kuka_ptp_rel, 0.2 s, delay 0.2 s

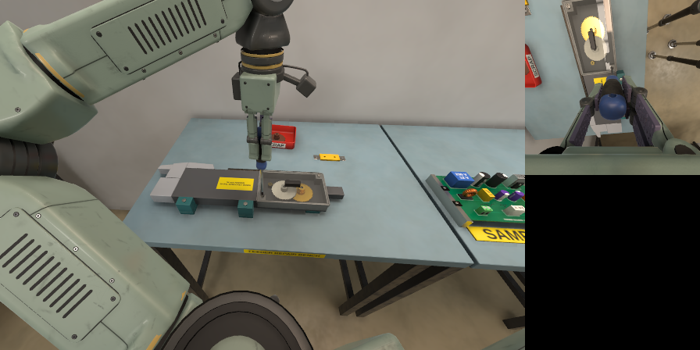R joints -48 120 56 111 48 107 40, 546 -118 218, 0 0 -100, -89 46 0, 31. Torso joints 587. Base. Head -17 45. Camera 234 -24 459, 68 -21 -71, -29 -96 0

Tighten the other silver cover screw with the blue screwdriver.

PTP_REL {A1 -0.26, A2 0.66, A3 0.37, A4 -0.24, A5 -0.35, A6 -0.58, A7 -23.93}
GRIP(0.5)
